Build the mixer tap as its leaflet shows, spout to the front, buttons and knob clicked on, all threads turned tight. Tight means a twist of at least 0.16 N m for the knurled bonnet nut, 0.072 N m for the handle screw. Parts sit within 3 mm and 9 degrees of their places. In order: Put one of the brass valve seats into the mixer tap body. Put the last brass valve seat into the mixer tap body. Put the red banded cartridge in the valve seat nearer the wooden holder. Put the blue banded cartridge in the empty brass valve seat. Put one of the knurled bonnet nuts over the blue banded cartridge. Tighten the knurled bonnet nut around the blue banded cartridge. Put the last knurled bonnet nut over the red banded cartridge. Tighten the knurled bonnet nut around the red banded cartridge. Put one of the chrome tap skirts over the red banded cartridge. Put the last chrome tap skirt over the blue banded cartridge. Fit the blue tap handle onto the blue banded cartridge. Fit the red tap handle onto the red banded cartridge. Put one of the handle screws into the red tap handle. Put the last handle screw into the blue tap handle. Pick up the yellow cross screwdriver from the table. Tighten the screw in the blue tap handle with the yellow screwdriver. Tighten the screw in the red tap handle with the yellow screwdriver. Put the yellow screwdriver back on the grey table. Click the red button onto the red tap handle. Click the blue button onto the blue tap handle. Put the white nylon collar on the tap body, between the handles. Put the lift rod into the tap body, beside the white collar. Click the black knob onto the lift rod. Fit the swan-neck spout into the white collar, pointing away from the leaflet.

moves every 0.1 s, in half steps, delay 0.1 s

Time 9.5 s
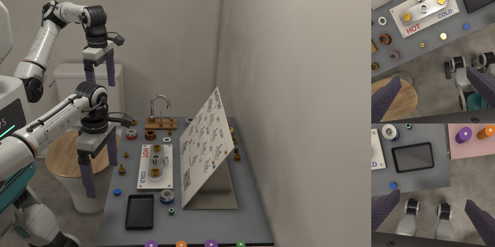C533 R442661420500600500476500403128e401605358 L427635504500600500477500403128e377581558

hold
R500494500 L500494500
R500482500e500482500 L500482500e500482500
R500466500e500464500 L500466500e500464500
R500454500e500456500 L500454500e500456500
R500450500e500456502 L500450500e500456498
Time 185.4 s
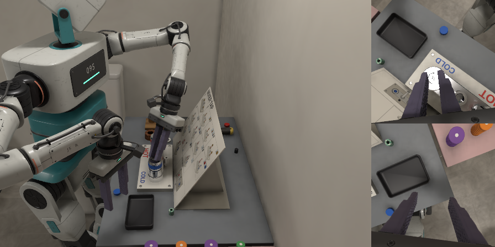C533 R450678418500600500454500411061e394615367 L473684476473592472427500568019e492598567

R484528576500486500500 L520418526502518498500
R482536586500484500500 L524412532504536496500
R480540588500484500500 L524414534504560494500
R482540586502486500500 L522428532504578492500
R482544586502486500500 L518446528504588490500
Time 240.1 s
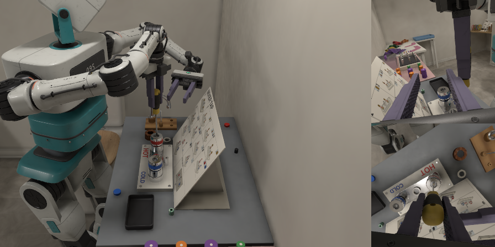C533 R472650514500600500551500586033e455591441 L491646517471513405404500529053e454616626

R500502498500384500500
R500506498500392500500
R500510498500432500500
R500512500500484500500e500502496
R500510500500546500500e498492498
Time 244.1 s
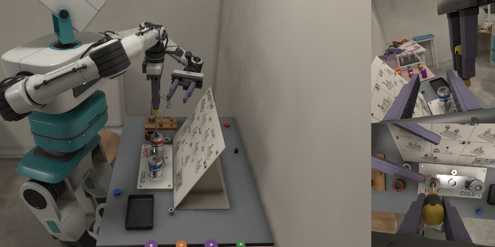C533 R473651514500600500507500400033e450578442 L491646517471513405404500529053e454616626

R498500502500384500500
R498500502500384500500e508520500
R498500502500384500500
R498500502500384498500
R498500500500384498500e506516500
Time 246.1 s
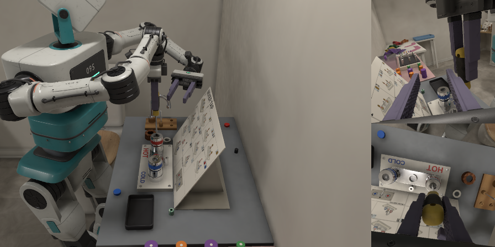C533 R472652514500600501504499600033e456596441 L491646517471513405404500529053e454616626

R502506502498618500500e496482502
R502506500498618500500
R502506500498620500500
R502506498498620500500e496482502
R502506498498618500500
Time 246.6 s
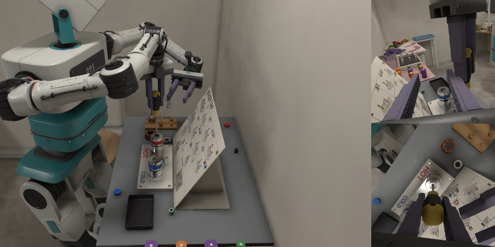C533 R472652515500600501591500542033e455592441 L491646517471513405404500529053e454616626

R502506498498618500500
R502506498498618502500e494480506
R502506498498620502500
R500506498498620502500
R500506496498618502500e492476504
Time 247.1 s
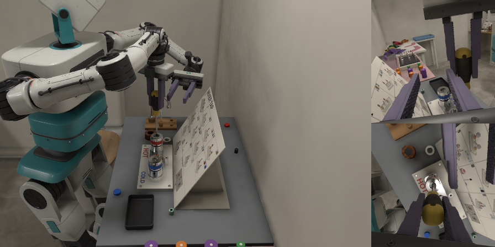C533 R473652514500600501578500438033e454587441 L491646517471513405404500529053e454616626

R498506496498618502500
R498506496498618502500
R498506498498618502500e488474506
R498506498500618502500
R496506498500618502500
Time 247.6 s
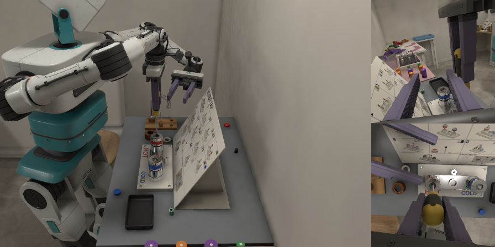C533 R473652514500600500481500402033e451580442 L491646517471513405404500529053e454616626

R496506498500618502500e486470506
R496506500500618502500
R496506500500610500500
R496506500500570500500
hold
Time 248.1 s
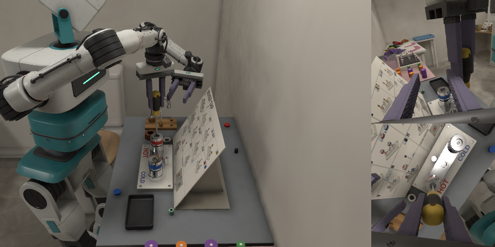C533 R472652513500600500406500465033e447572444 L491646517471513405404500529053e454616626

R500504500500506500500
hold
hold
R500496502
R500488502500494502500
R500488502500452502500e502504496
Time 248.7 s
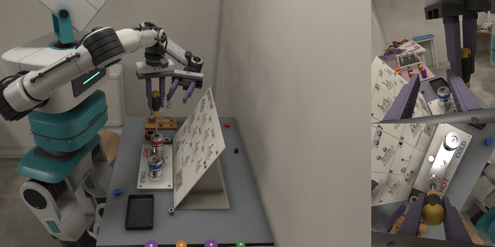C533 R472652513500600500405500470033e447571444 L491646517471513405404500529053e454616626

R500494500500408500500e510518492
R502500500500388500500
R502500502500384500500e516530492
R502500502500384500500
R500500502500384500500
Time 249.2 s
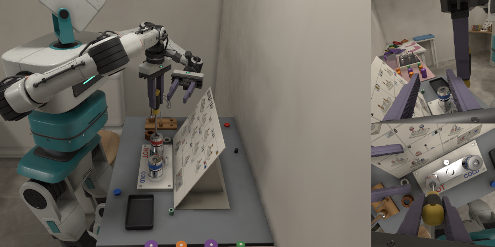C533 R473651514500600500454500411033e450577442 L491646517471513405404500529053e454616626

R500500502500384500500e510524498
R500500502500384500500
R498500502500384500500
R498500502500384498500e506518498
R498500502500384498500
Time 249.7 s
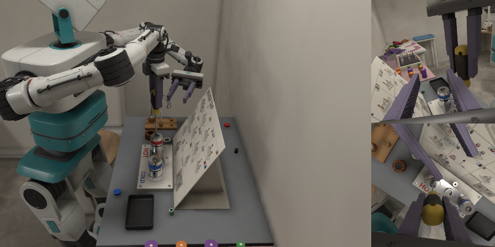C533 R473651514500600500558500419033e453585442 L491646517471513405404500529053e454616626

R498500502500384500500
R498500500498384500500e506520502
R498500500500384500500
R496500498500384500500
R498500498500384500500e504514498
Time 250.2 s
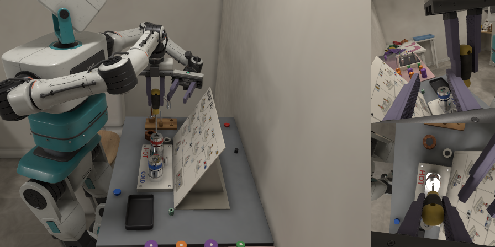C533 R472651514500600500599500515033e455590442 L491646517471513405404500529053e454616626

R500500498500384500500
R500500500500384498500
R498500498500384498500e502512498
R498500498500382500500
R500500498500384500500
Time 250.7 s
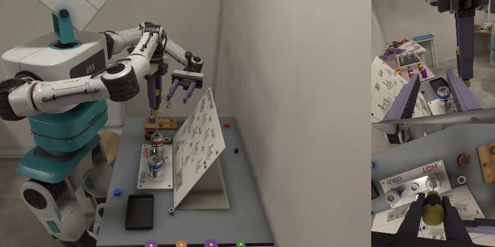C533 R472651514500600500532500595033e456594441 L491646517471513405404500529053e454616626

R500506498500392500500e502510496
R500512498500432500500
R500512500500484500500
R500508500500546500500
R502506502500592500500
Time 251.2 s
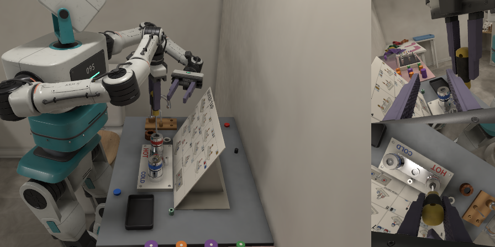C533 R471652514500600500461500592033e456597441 L491646517471513405404500529053e454616626

R502506502500614500500
R502506502500618500500e498486502
R502506502498618500500
R502506500498618500500
R502506500498618500500e496484500
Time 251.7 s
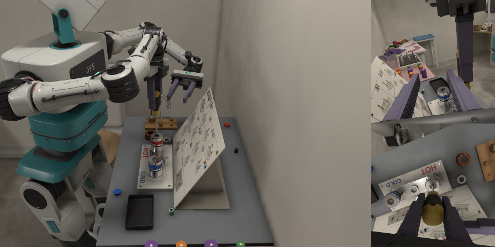C533 R472652514500600501555500583033e456594441 L491646517471513405404500529053e454616626

R502506498498618500500
R502506498498620500500
R502506498498620500500e494480502
R502506498498618502500
R502506498498618502500
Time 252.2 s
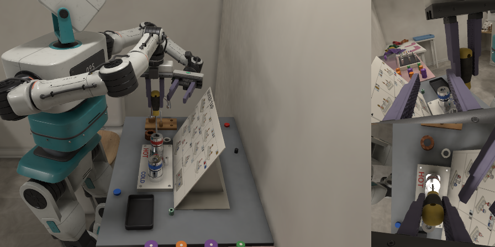C533 R472653515501600501599500488033e455590441 L491646517471513405404500529053e454616626

R502506498498618502500e494480504
R500506496498618502500
R500506496498618502500
R498506496498618502500e490476502
R498506496500618502500
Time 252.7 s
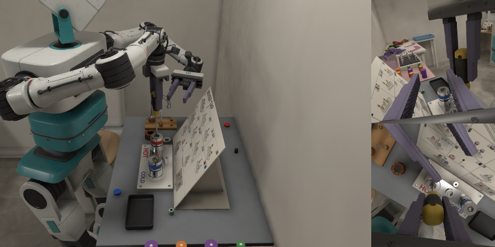C533 R473653514500600500535500406033e453585441 L491646517471513405404500529053e454616626

R496506498500618502500
R496506498498618502500e488472504
R496506500500618502500
R496506500500618502500
R496506500500610502500e486472508
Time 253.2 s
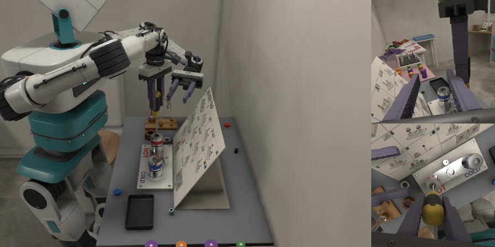C533 R473653513500600500432500426033e450577442 L491646517471513405404500529053e454616626

R498506500500570500500
R498504502500526500500
hold
hold
R498496500
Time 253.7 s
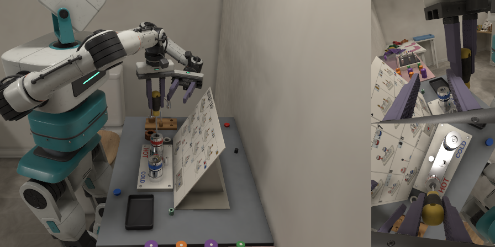C533 R472653513500600500405500470033e448573444 L491646517471513405404500529053e454616626

R498488500502494500500
R500488500500452500500
R502494502500408500500
R502500502500388500500e514528496
R502500502500384500500
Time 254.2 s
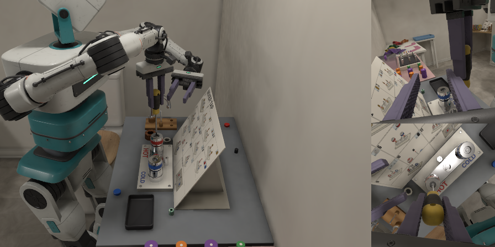C533 R472651514500600500428500431033e449576442 L491646517471513405404500529053e454616626

R500500502500384500500
R500500502498384500500e510524500
R500500502498384500500
R500500502500384500500
R500500502500384500500e506518498
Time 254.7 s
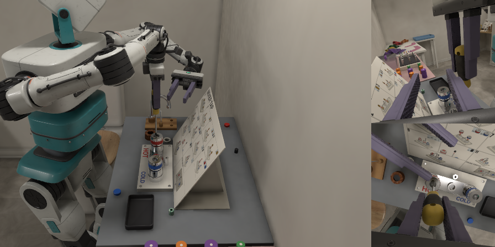C533 R473651514500600500529500404033e452583442 L491646517471513405404500529053e454616626

R500500500500384498500
R498500502500384498500
R498500500500384500500
R498500502500384500500e504514502
R496500500500384500500
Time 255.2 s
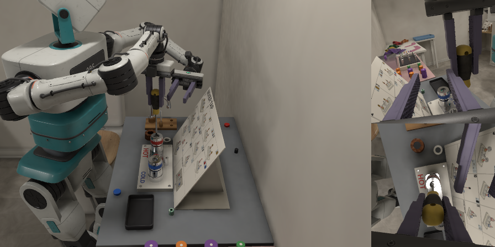C533 R472651514500600500598500482033e455589441 L491646517471513405404500529053e454616626

R496500500500384498500
R498500498500384500500
R500500498500384500500e504514502
R500500498500384500500
R498500498500382498500
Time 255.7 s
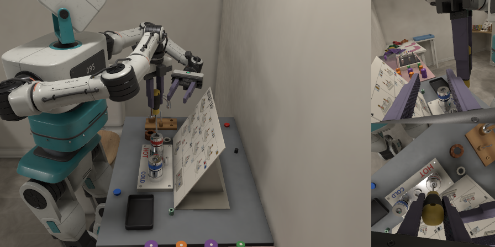C533 R472651514500600500561500579033e456594441 L491646517471513405404500529053e454616626

R498500498500382498500e502510500
R500502498500384500500
R502506498500392500500e498492496
R500510500500432500500
R500510500500484500500e498490498
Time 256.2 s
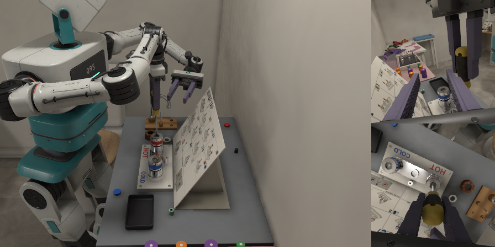C533 R472652514500600500463500593033e456596441 L491646517471513405404500529053e454616626

R500508502500546500500e498490498
R502506502500594500500e498488500
R502506502500614500500
R502506502500618500500
R502506500500618500500e496482502
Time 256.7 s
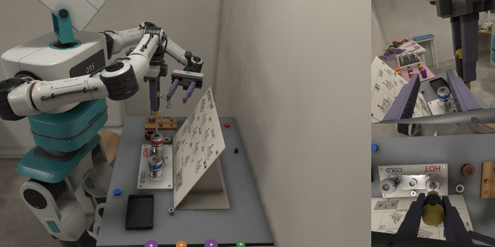C533 R472653514500600500526500597033e456593441 L491646517471513405404500529053e454616626

R502506500498618500500
R502506500498618500500
R502506500498618500500e494480504
R502506500498620500500
R502506498498620500500
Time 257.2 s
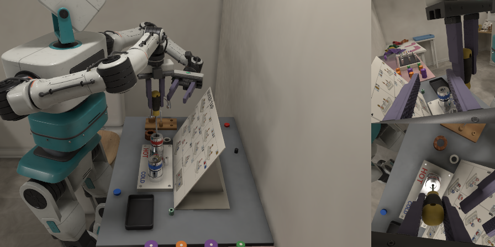C533 R472653515500600501598500521033e454588441 L491646517471513405404500529053e454616626

R502506498498618500500
R502506498498618502500
R500506498498618502500
R500506496498618500500
R498506496500618500500e490474504
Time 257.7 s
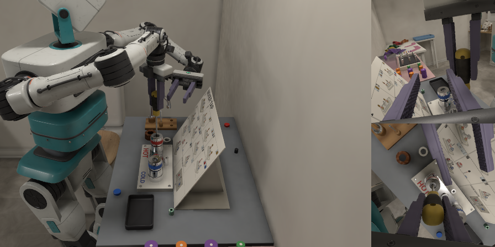C533 R473653514500600500563500422033e453584442 L491646517471513405404500529053e454616626

R500506496500618502500
R498506498500618502500
R498506498500618502500e488472508
R496506498500618502500
R496506498500618502500
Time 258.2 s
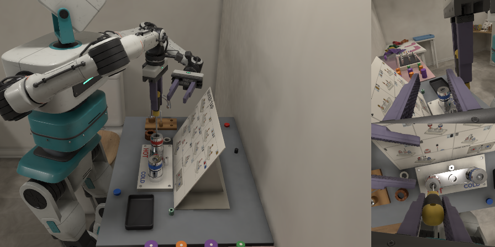C533 R473653513500600500460500408033e450577442 L491646517471513405404500529053e454616626

R496506500500618502500e482468512
R496506500500610502500
R498506502500570500500
R498504502500526500500
hold
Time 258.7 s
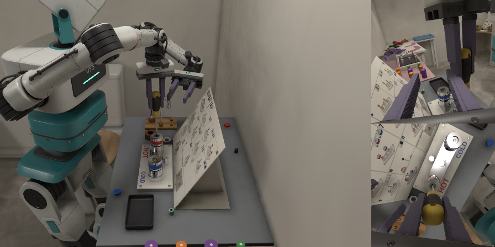C533 R472653513500600500405500470033e446569445 L491646517471513405404500529053e454616626

hold
R500496500
R500488500502494500500
R500488502500452500500
R500494502500408500500e514524494
R502500500500388500500
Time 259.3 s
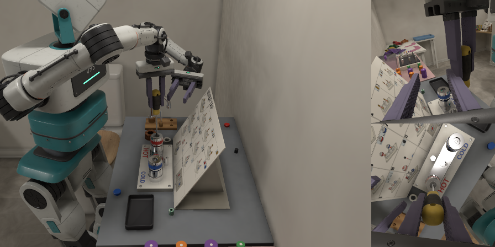C533 R472651513500600500410500456033e446570444 L491646517471513405404500529053e454616626

R502500500500384500500e516528492
R500500502498384500500
R500500504498384500500
R500500502500384500500e512526496
R500500502500384500500
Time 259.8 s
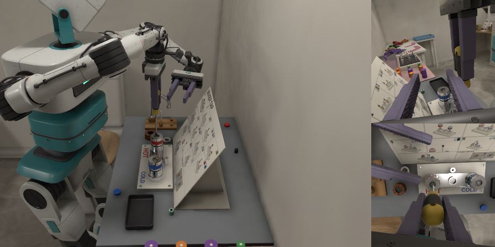C533 R473651514500600500496500400033e451579442 L491646517471513405404500529053e454616626

R498500502500384500500
R498500502500384500500e508522496
R498500500500384500500
R498500500500384498500
R498500502500384500500e506520500
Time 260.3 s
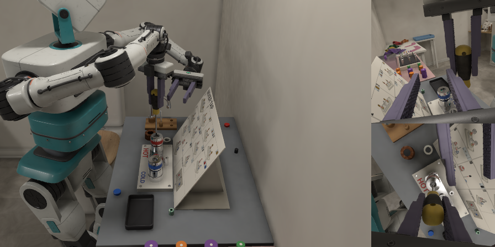C533 R472651514500600500587500451033e453585442 L491646517471513405404500529053e454616626

R498500500500384500500
R498500500500384500500
R498500498500384498500e504514498
R498500500500384498500
R498500498500384500500
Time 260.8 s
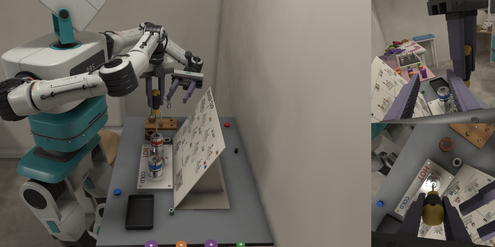C533 R472651514500600500583500555033e455591441 L491646517471513405404500529053e454616626

R498500498500382500500e504514500
R500500498500382500500
R500502498500384500500
R500506498500392500500
R500510498500432500500e502508500
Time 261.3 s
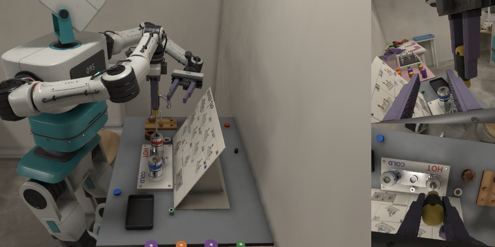C533 R472651514500600500488500599033e456596441 L491646517471513405404500529053e454616626

R500512500500484500500
R500508500500546500500
R500506502500594500500
R502506502500614500500e498488502
R502506502500618500500
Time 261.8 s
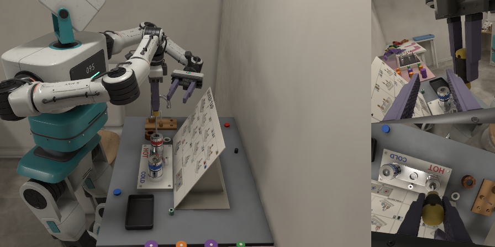C533 R471653514500600500493500600033e456596441 L491646517471513405404500529053e454616626

R502506502500620500500
R502506500498618500500e496482502
R502506500498618500500
R502506500498620500500
R502506500498620500500e494482502
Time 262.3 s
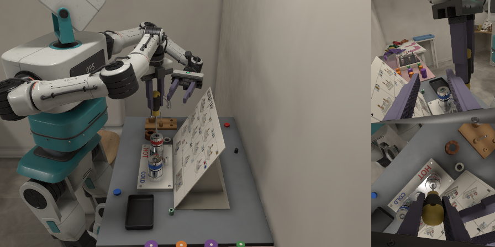C533 R472653514500600501586500552033e455592441 L491646517471513405404500529053e454616626

R502506498498618502500
R502506498498618502500e494480502
R502506498498620500500
R500506496498620500500
R500506496500618502500e492478502
